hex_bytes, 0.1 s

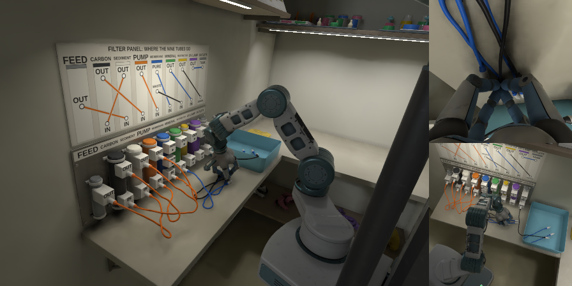R 113 594 1015, 31 90 30, -5 -30 95, 4, tips 0 -14 155, 15 0 154, 0 9 152, -7 0 152. Base. Camera 1472, 3 40 92, 100 -8 0

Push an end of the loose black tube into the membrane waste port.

800800800800800800FFF800800800800800800800800800800800800800800800
